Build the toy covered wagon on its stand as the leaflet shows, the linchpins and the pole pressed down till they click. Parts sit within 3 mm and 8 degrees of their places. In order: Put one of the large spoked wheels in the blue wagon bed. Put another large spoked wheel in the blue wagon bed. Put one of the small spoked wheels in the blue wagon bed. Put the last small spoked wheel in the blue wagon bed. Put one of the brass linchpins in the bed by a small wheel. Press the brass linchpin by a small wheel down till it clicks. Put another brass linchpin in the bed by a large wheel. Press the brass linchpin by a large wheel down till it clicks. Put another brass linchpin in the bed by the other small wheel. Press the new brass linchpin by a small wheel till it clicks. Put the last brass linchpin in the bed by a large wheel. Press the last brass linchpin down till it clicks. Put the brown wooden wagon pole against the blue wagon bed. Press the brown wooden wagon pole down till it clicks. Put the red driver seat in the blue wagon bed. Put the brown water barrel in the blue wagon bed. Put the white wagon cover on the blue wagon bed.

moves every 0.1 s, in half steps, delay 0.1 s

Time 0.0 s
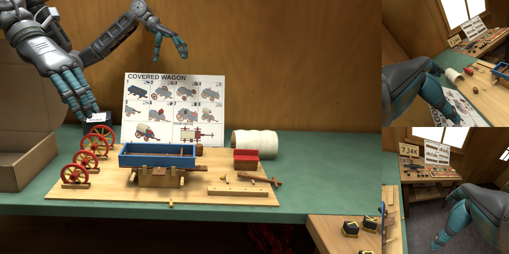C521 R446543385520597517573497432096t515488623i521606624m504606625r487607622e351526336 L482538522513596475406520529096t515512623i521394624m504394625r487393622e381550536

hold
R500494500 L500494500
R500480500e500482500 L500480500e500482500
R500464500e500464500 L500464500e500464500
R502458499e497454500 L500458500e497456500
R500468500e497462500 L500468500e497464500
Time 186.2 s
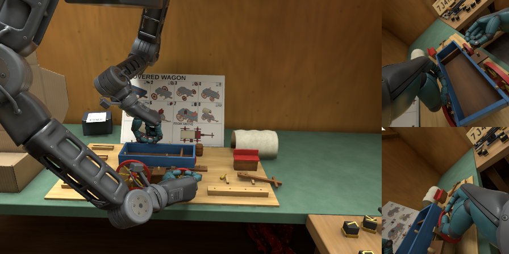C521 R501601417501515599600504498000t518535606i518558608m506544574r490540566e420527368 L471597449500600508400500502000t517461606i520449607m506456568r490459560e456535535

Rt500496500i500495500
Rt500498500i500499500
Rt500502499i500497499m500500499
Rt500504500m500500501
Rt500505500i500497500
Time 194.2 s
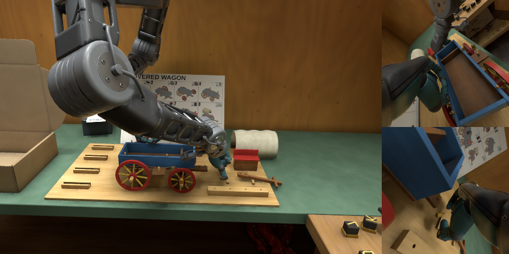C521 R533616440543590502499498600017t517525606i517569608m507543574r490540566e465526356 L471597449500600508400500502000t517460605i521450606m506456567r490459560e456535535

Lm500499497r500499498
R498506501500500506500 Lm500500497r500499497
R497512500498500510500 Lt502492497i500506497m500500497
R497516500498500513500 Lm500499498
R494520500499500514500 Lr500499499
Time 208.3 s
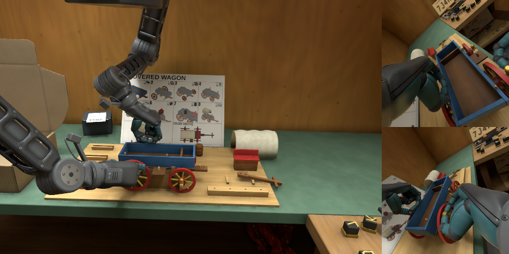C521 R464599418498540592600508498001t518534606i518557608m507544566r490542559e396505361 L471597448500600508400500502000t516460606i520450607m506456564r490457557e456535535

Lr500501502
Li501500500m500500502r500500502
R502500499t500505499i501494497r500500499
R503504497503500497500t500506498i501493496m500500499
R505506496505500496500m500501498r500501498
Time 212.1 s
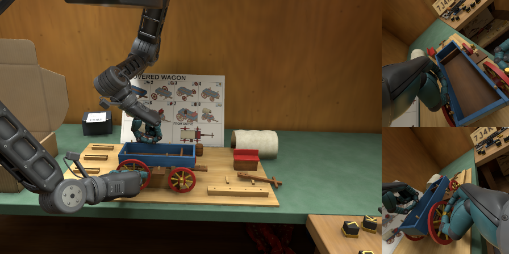C521 R466603417501533595600500498001t517535607i519557608m507545563r490543555e399512366 L471597448500600508400500502000t516460606i520450607m506455563r490457556e456535535

Rt500499500i500501500 Lt501499499i500501499m500500501r500500501
Rt500497500i500503500 Li500500499m500501502r500501502
Rt500496500i500505500 Lt501499499m500501504r500502504
Lm500501503
Rt500499500i499504500m500499503r500499503 Li500501500m500500503r500501502
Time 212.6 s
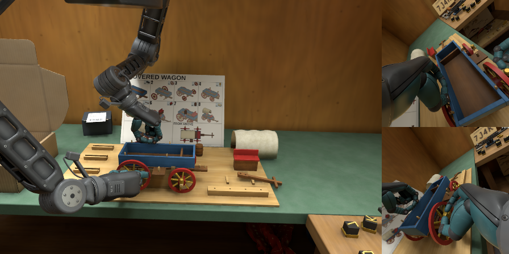C521 R466603417501533595600500498008t517531607i518561608m507545563r490543555e399512366 L471597448500600508400500502000t517460606i520449607m506456566r490458559e456535535

Rm500499506r500498506
Rr500498508 Lr500500501
R500496500m500500506r500498506
R500488500m500500505r500499505
R501482502m500499505 Lt501499499
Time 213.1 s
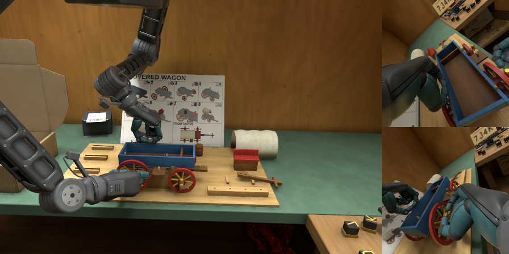C521 R466602417501533595600500498008t517531607i518564608m507544571r490540564e399511366 L471597448500600508400500502000t517460606i520449607m506456568r490459560e456535535

R504478505
R501484504
hold
R500500500
hold
Rt501505500i501495500
hold
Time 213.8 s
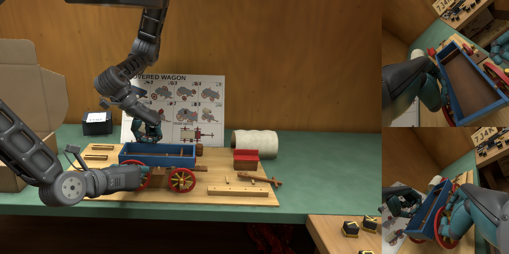C521 R466599417501533595600500499007t517531607i518564608m507543574r490540566e398509365 L471597448500600508400500502000t517461606i520449607m506456568r490459560e456535535

Rt500504500i501494500
Ri501494500
Ri500495500
Rt500501499i501495499
Rt500502499i500496499
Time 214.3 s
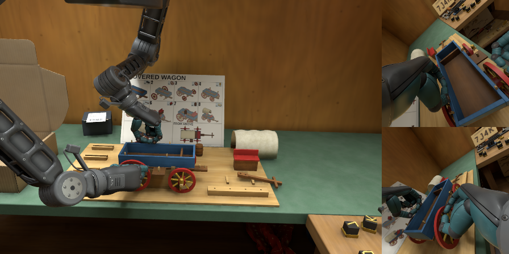C521 R466599417501533595600500499000t517536607i519555608m507543574r490540566e398509365 L471597448500600508400500502000t517461606i520449607m506456568r490459560e456535535

Rt500503500
Rt500503500i500498500
R498504501t500504500 L500502503
R497510503t500505500
R498512501t500500499 L501504504
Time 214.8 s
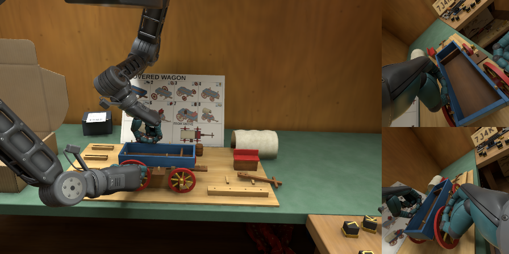C521 R466600417501533595600500498000t517539607i519552608m507543574r490540566e398510366 L471597448500600508400500502000t517461606i520449607m506456568r490459560e456535535

R499510498t500502498i500497498m500500499r500500499 L500504503
R499510498m500500497r500500498 L500504503
R498512501t500504498i501495497r500500497
R498512501t500507497i501493496m500500497r500500497
R497512500t500508496i502492496m500500497r500500497
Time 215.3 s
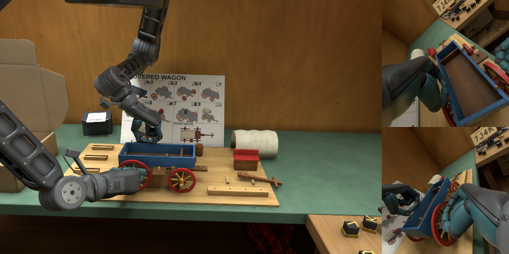C521 R466602417501532595600500498000t519540606i519551607m507543571r490540563e399511367 L471597448500600508400500502000t517461605i520450606m506456568r490459560e456535535

R497512500m500500497r500500497
R497510503m500500497r500500497
R498506504m500500497r500501497
R500506503m500500497r500501497
R501506502m500500497
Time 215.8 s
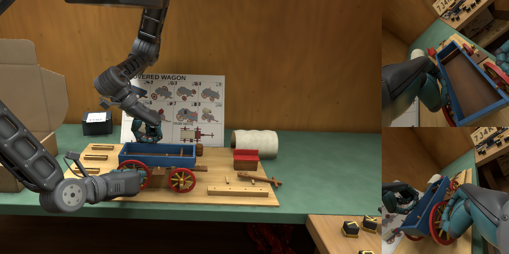C521 R466603417501533594600500498000t519540606i519550607m507543567r490541559e399512367 L471597448500600508400500502000t517461605i520450606m506456568r490459560e456535535

R500506500i501494496m500500497r500501498
Rm500501498
Rr500501499
R498504501m500501499r500502499 Li500500501
Ri498495497
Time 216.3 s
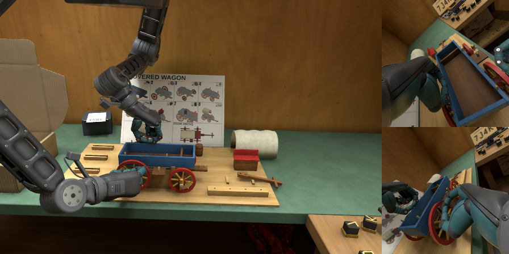C521 R466604417501533594600500499000t520540606i523549607m507544563r490542556e399512367 L471597449500600508400500502000t517461605i520450606m506456568r490459560e456535535

hold
hold
R498484494i497495497 Li500499500
R499464487
R500444482t499506497i497496498m500501499r500500499e481456466
R501434483t500501499i499499499r499500500e478448463 Lt501498499i500501500m500500501r500500501
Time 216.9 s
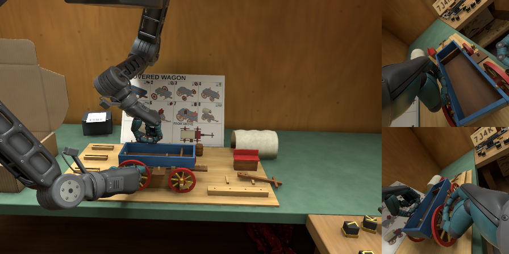C521 R466597415501533594600500499000t517540606i520550607m507545563r490544555e397507363 L471597449500600508400500502000t517461605i520449606m506456568r490459560e456535535

R499438490i500500499m500500502r500499502e479450470 Lt501494498i501504499m500501500r501500500
R500450497t500501499m500499504r500498504e484462482 Lt502492497i501506498m500500498r500499498
R500472500e492478491 Lm500500497
Rm499499503r500499503e497492497 Lm500500497r500499497
Lm500500497r500499498
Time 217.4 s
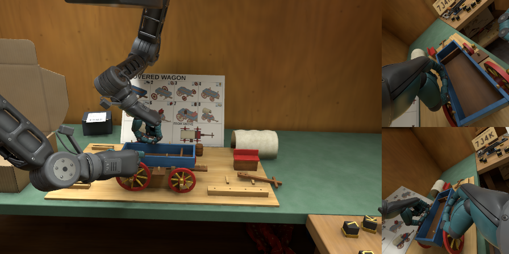C521 R466587414501533594600501499000t517540606i520551607m507544566r490542559e393499359 L471597449500600508400500502000t517459605i522450606m506456565r490458558e456535536

Rm500500502 Lm500499498r500499498
R500500500500502500500i500499500m500500501 Lt501493497i498506498m500499498
Rt500498503i499503505m500500504
Rt500485513i498521517m499499520r500500501
Rt498465519i499540519m498522548r500499503 Lt502494496
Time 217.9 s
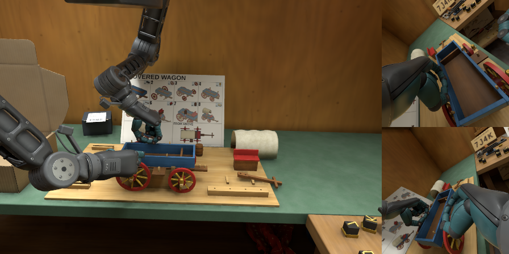C521 R466587414502533594600501498000t517536610i518557614m506543573r490542560e393499359 L471597448500600508400500502000t516459606i521450607m506455563r490457556e456535535

R501500502t499455514i502546511m498548553r500499505 L500504503i500505496
Ri504531501m499555536r500499505 Lt502494496
Rt500481499i505514498m502539512 Lt502494496i501504497
Rt499491498i504507498m502520500
Rm502512500 Lt502495497
